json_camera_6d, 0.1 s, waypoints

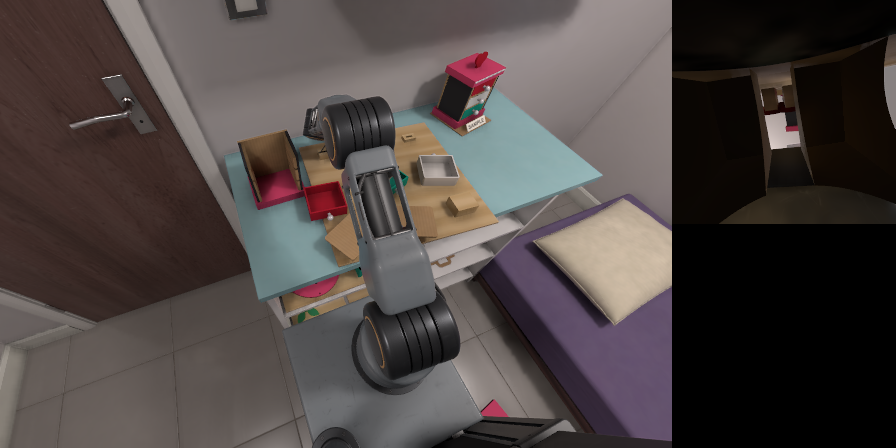R 95 -261 864, 77 1 64, -42 -76 50, 64. Base. Camera 1415, 0 -55 -83
{"arm": {"position": [0.095, -0.261, 0.864], "rotation": [-0.491, 0.653, 0.576, -0.416, -0.757, 0.504], "gripper": 0.064}, "base": [0.000, 0.000, 0.000]}

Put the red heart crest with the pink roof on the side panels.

{"arm": {"position": [0.098, -0.260, 0.867], "rotation": [-0.497, 0.654, 0.571, -0.416, -0.756, 0.505], "gripper": 0.064}, "base": [0.000, 0.000, 0.000]}
